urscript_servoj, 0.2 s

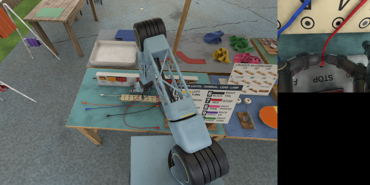R joints -18 65 -5 109 -13 -20 -54, 721 164 882, 42 12 -90, 6 99 16, 4, tips 0 -17 158, 30 94 177, 0 10 161, -30 94 176. Torso joints 771. Base. Head -2 57. Camera 10 202 1909, 55 -2 -83, -3 -100 0
servoj([-0.3199, 1.1317, -0.0958, 1.9095, -0.2227, -0.3571, -0.9502])
rq_move(248)
set_thumb([0.000, -0.017, 0.158])
set_index([0.030, 0.094, 0.177])
set_middle([0.000, 0.010, 0.161])
set_ring([-0.030, 0.094, 0.176])
set_torso([0.771])
set_base([0.000, 0.000, 0.0000])
set_head([-0.0272, 0.9880])

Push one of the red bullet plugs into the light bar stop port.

servoj([-0.3226, 1.1380, -0.0988, 1.8920, -0.2204, -0.3431, -0.9493])
rq_move(255)
set_thumb([0.000, -0.012, 0.155])
set_index([0.030, 0.095, 0.176])
set_middle([0.000, 0.002, 0.156])
set_head([-0.0289, 0.9874])
